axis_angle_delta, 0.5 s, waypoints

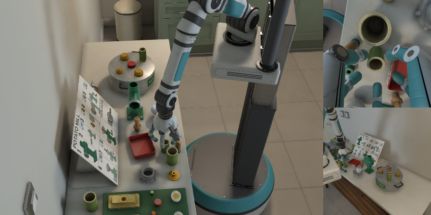R 326 409 87, 0 0 -100, 94 -33 0, 59, tips 0 -38 147, 35 -11 147, 22 31 147, -22 31 147, -36 -11 146. Base. Camera 154 1493 1380, 12 -70 -71, -98 -18 1

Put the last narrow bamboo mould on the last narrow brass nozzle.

position: -0.1 -0.2 -2.8; gripper: 4.5; thumb: 0.0 0.6 -0.1; index: -0.6 0.2 -0.2; middle: -0.4 -0.5 -0.2; ring: 0.4 -0.5 -0.2; little: 0.5 0.2 -0.2
base: 0.0 0.0 0.0
